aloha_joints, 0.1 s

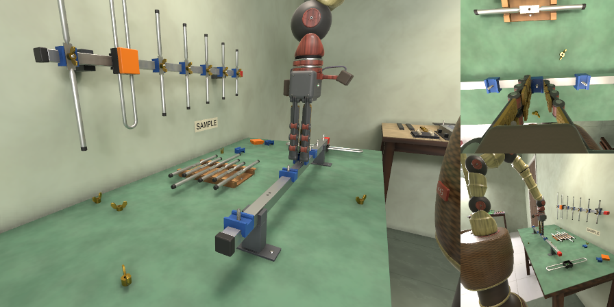R joints -8 7 48 96 0 30 14, 506 71 101, 0 0 -100, -11 -99 0, 25. Torso joints 266. Base. Camera 428 668 246, 39 -88 -26, -92 -40 0
[-0.145, 0.114, 0.830, 1.671, 0.004, 0.518, 0.247, 0.19, 0.266, 0.000, 0.000, 0.000]

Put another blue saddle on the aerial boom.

[-0.145, 0.123, 0.835, 1.668, 0.001, 0.509, 0.250, 0.16, 0.266, 0.000, 0.000, 0.000]
